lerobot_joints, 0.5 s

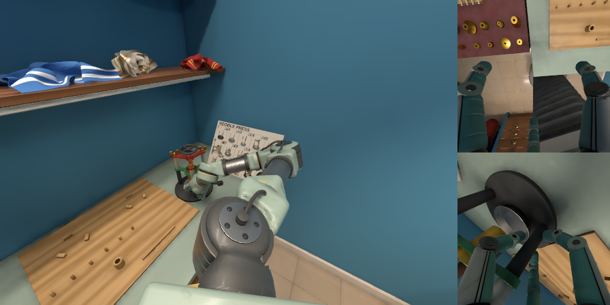R joints 104 120 -126 122 -159 64 107, 253 -635 62, 42 -39 -82, 29 91 -28, 35, tips 0 -25 147, 22 13 147, -23 13 146. L joints 111 9 -89 90 -108 116 -46, 451 -29 325, 0 0 -100, 0 -100 0, 142, tips 0 82 147, 71 -41 147, -71 -41 147. Torso joints 378. Base. Head -84 32. Camera 33 -92 635, 9 -84 -53, -99 -10 0
{"right_j1.pos": 104.3, "right_j2.pos": 120.3, "right_j3.pos": -126.4, "right_j4.pos": 122.0, "right_j5.pos": -159.1, "right_j6.pos": 63.6, "right_j7.pos": 107.0, "right_grip.pos": 25, "right_thumb_x.pos": 0.0, "right_thumb_y.pos": -24.8, "right_thumb_z.pos": 146.8, "right_index_x.pos": 22.1, "right_index_y.pos": 12.9, "right_index_z.pos": 147.1, "right_middle_x.pos": -23.3, "right_middle_y.pos": 13.4, "right_middle_z.pos": 146.4, "left_j1.pos": 110.7, "left_j2.pos": 8.9, "left_j3.pos": -88.8, "left_j4.pos": 89.9, "left_j5.pos": -108.0, "left_j6.pos": 115.6, "left_j7.pos": -46.4, "left_grip.pos": 100, "left_thumb_x.pos": 0.0, "left_thumb_y.pos": 82.0, "left_thumb_z.pos": 146.6, "left_index_x.pos": 71.1, "left_index_y.pos": -41.0, "left_index_z.pos": 146.5, "left_middle_x.pos": -71.1, "left_middle_y.pos": -41.0, "left_middle_z.pos": 146.5, "t1.pos": 378.2, "forward.pos": 0.0, "left.pos": 0.0, "turn_left.pos": 0.0, "pan.pos": -84.0, "tilt.pos": 32.1}

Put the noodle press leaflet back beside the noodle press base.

{"right_j1.pos": 104.3, "right_j2.pos": 120.3, "right_j3.pos": -126.4, "right_j4.pos": 122.1, "right_j5.pos": -159.1, "right_j6.pos": 63.6, "right_j7.pos": 107.0, "right_grip.pos": 2, "right_thumb_x.pos": 0.0, "right_thumb_y.pos": 7.4, "right_thumb_z.pos": 131.2, "right_index_x.pos": -15.4, "right_index_y.pos": -9.1, "right_index_z.pos": 123.1, "right_middle_x.pos": 14.0, "right_middle_y.pos": -7.7, "right_middle_z.pos": 124.0, "left_j1.pos": 110.7, "left_j2.pos": 8.9, "left_j3.pos": -88.8, "left_j4.pos": 89.9, "left_j5.pos": -108.0, "left_j6.pos": 115.6, "left_j7.pos": -46.4, "left_grip.pos": 100, "left_thumb_x.pos": 0.0, "left_thumb_y.pos": 82.0, "left_thumb_z.pos": 146.6, "left_index_x.pos": 71.1, "left_index_y.pos": -41.0, "left_index_z.pos": 146.5, "left_middle_x.pos": -71.1, "left_middle_y.pos": -41.0, "left_middle_z.pos": 146.5, "t1.pos": 378.2, "forward.pos": 0.0, "left.pos": 0.0, "turn_left.pos": 0.0, "pan.pos": -84.0, "tilt.pos": 32.1}
